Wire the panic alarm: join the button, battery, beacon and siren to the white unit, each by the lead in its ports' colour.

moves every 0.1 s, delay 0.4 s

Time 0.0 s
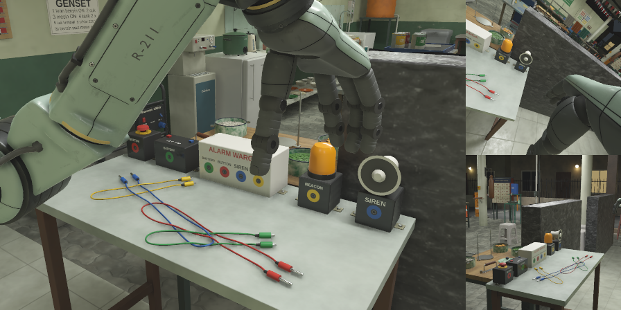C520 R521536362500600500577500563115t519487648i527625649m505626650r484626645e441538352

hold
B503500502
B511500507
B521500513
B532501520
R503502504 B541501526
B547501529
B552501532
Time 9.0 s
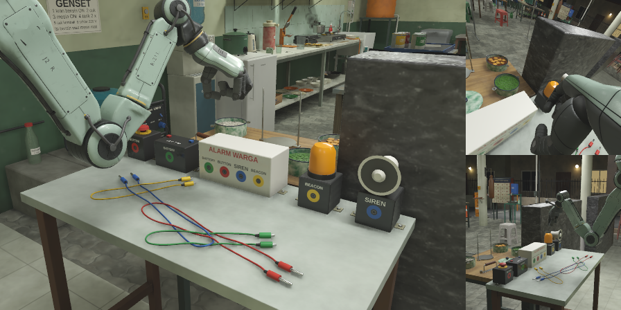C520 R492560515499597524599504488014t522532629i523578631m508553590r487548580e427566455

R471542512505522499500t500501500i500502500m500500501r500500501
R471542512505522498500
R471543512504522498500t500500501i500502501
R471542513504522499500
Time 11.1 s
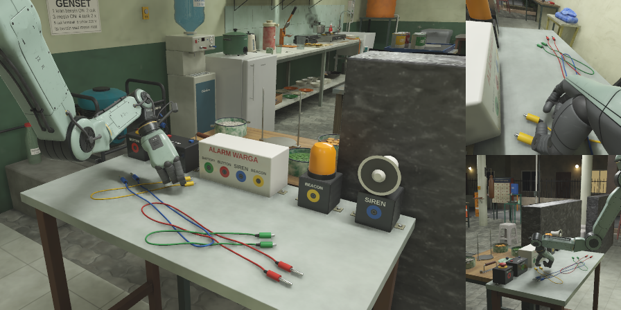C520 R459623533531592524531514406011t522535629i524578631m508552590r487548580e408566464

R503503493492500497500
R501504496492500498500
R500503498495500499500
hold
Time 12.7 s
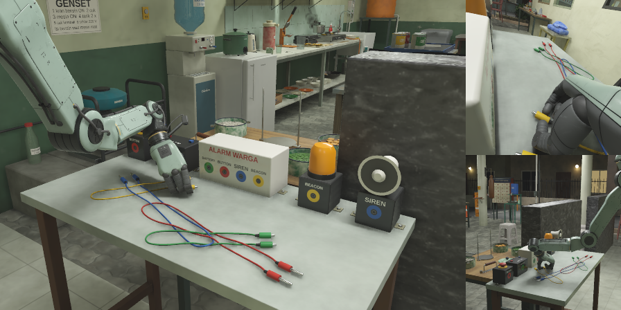C520 R464629527533594509527500404004t523539628i524572630m508552590r487548580e411563469

R500501500t503527484i505476483
R499493499501499499500t503525485m500500496r500500496
R500483498502497499500t504526485i505476484m500500496r500500497
R504474496504495499500t503523488i504478487m500500496r500500497
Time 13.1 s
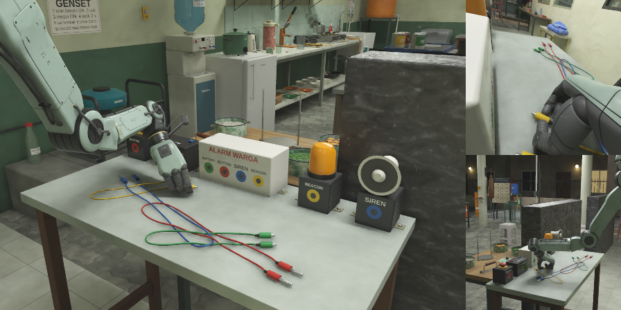C520 R464629527533594509527500404002t523540628i525568630m508552590r487548580e411564469

R509471492504492498500t503519490i504481489m500500496r500500497
R521476484501490499500t503518490i503482489m500500496r500501497
R533483477497488502500t504521488i505480487m500500496r500501497
R539489473495486502500t504524486i505477484m500500497r500501497
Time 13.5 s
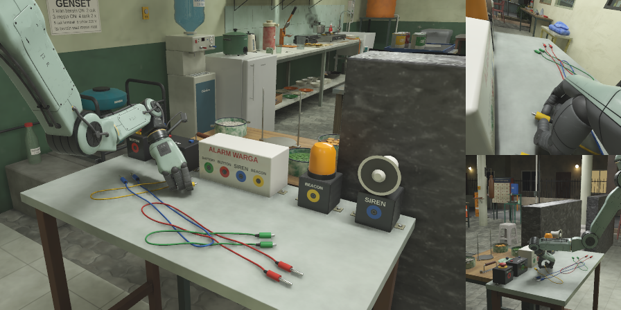C520 R464625527533594511529501404000t522543627i525567630m508552584r487549575e410565466

R540493471496485501500t505526484i506475482m500501497r500501497
R540496471498484500500
R540497471499483500500m500502499r500502498
R539499472499483500500
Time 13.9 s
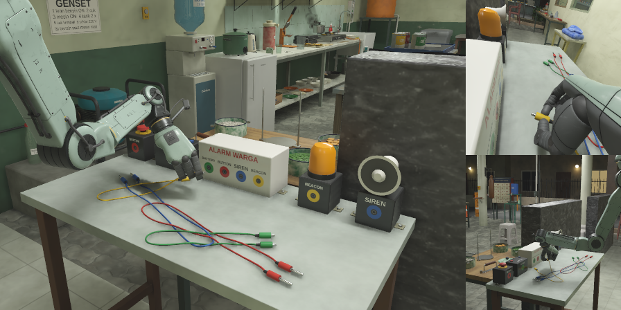C520 R473615521530594518544503410000t522542628i525567630m508552579r487549571e410569456

R537502475499484500500
R530508485499488500500
R523512496499492499500
R515513505
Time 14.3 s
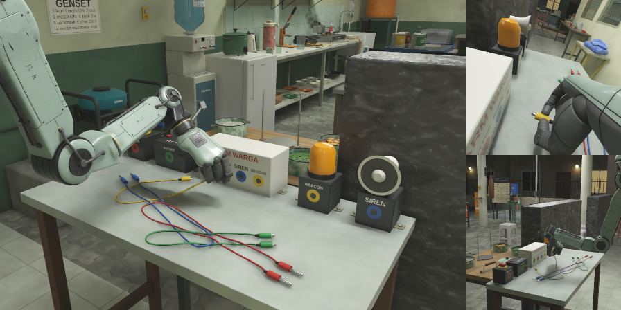C520 R491613509523595520564501423000t522542628i525567630m508553576r487551568e412572445

R509511509
R506507509
R504503506t504525485i505477484m500500499
R504501506t504521488i504480487m500501498r499501499
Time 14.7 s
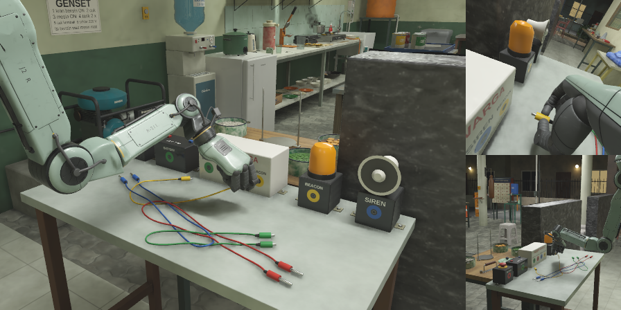C520 R504616502518596523578501437000t522542628i525567630m508554576r487552567e413573440

R504501505t504517491i504484490m500501497r499501498
R502500503t503513493i502487492
Rt502512494i502489493m500499500
Rt502512494r500500501
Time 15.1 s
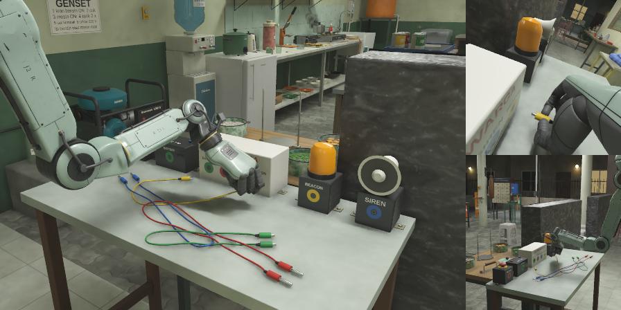C520 R508619505518596523578500437000t522542628i525567630m508554576r487552567e416572443

hold
R500500500
Rm500500501
hold
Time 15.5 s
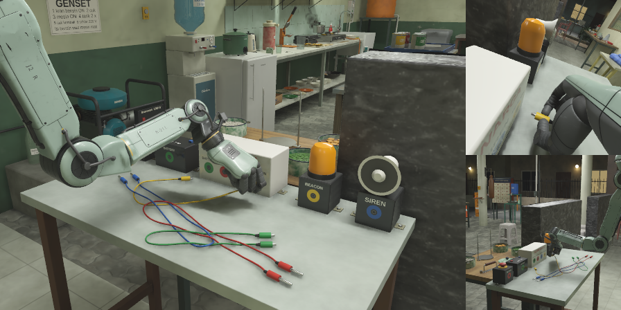C520 R509619507519596523578500437000t523542628i525567630m508555573r486552565e417572444

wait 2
R503500505501498500500
R506500509501497499500
R506500510501498499500
R505499510501498499500
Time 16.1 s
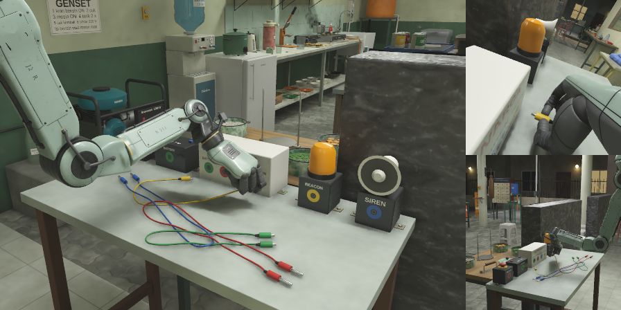C520 R509619507519596523578500437000t522542628i525567630m508554575r486553567e417572444

R505499508
R504500506
R503500505
R503499504
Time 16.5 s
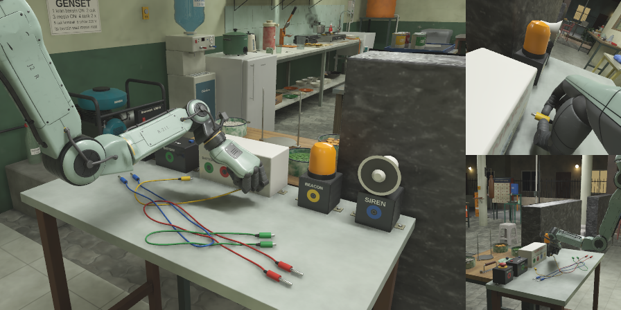C520 R510619510519595524580500440000t522542628i525567630m508554575r486553567e418571445

R503499503
R502500502t503513494i502487493m500500501r500499501
R502500503501501500500t504516492i503484491
R502500504t504519490i504482489
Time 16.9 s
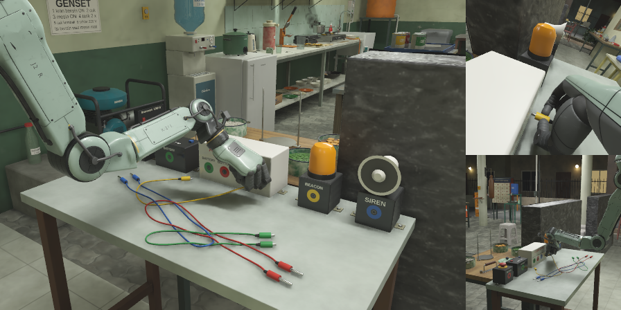C520 R512619513519595525580500441000t522542628i525567630m508554575r486553567e419570448

R503500505t505522488i505480487
R504500505t505524486i504477484
R504500507500501500500t506526484i506476483
R505500508
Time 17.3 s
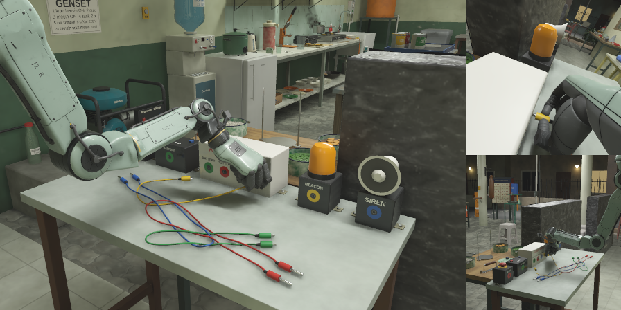C520 R513619514519595525580500440000t522542628i525567630m508554576r486552567e420570448

R507499510500501500500
R507499510
Rt506526484i506475482
hold
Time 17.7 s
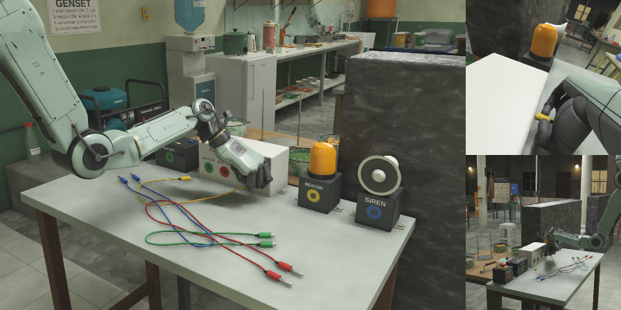C520 R513619515519595525579500439000t521542628i525567630m508554576r486552567e421569449

hold
R503500505t503514493i503486492
R501500502t501500500i500499500
R501500502t500499500i500501500
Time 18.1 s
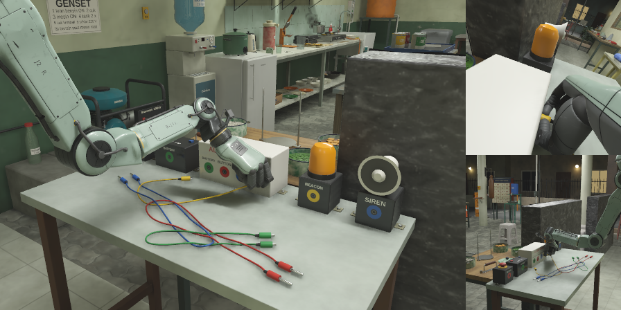C520 R514619516519595525579500438000t520543627i525568630m508554576r486552567e422569451

hold
Rt501499500
R499499500i500500499
R498490499t501495500i500504500m500500501r500500501
